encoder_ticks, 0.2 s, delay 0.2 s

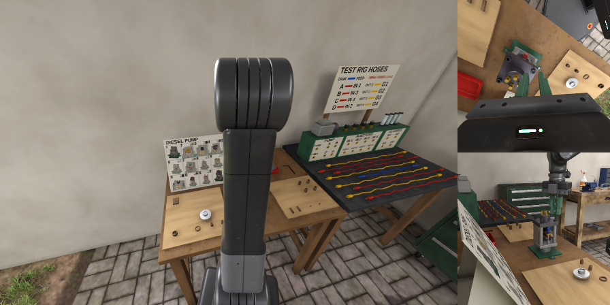R joints -7 20 101 0 60 130, 448 -21 190, 0 0 -100, -83 55 0, 19. Torso joints 458. Base. Camera -81 11 700, 83 11 -55, 13 -99 0
1972,2273,3195,2047,2726,3531,19,458,0,0,2048

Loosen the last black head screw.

1973,2294,3215,2048,2681,3801,19,458,0,0,2048
